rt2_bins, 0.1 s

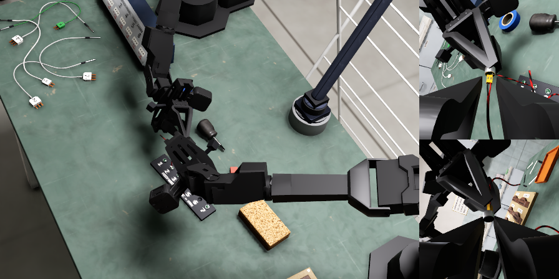R 372 -15 159, 20 98 7, 40 -2 -92, 8. L 396 7 167, -18 -82 -54, -39 57 -73, 13. Camera 817 582 1227, -37 -43 -82, -84 53 10

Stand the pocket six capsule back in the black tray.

0 128 128 128 128 128 128 241 128 128 129 127 128 128 231
